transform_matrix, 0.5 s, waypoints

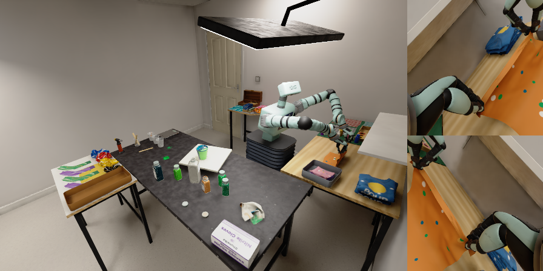R 546 56 921, 7 2 -100, 95 30 8, 0, tips 12 30 105, 17 41 105, 5 39 106. L 526 261 921, 8 -1 -100, -99 12 -8, 0, tips 12 -34 105, 17 -38 104, 1 -40 107. Base. Camera 908 -1463 1704, -74 53 -42, 61 79 -8
right matrix: -0.297 0.952 0.074 0.546 0.955 0.296 0.020 0.056 -0.002 0.077 -0.997 0.921; gripper: 0.000; thumb: 0.012 0.030 0.105; index: 0.017 0.041 0.105; middle: 0.005 0.039 0.106
left matrix: -0.122 -0.990 0.077 0.526 -0.993 0.121 -0.011 0.261 0.001 -0.078 -0.997 0.921; gripper: 0.000; thumb: 0.012 -0.034 0.105; index: 0.017 -0.038 0.104; middle: 0.001 -0.040 0.107
base: 0.000 0.000 0.000

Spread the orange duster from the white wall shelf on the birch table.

right matrix: -0.288 0.949 0.126 0.571 0.958 0.285 0.036 0.056 -0.001 0.131 -0.991 0.881; thumb: 0.015 0.055 0.095; index: 0.015 0.026 0.097; middle: 0.004 0.031 0.101
left matrix: -0.114 -0.985 0.130 0.551 -0.993 0.113 -0.014 0.260 -0.001 -0.131 -0.991 0.881; thumb: 0.015 -0.058 0.095; index: 0.016 -0.026 0.099; middle: 0.005 -0.031 0.101
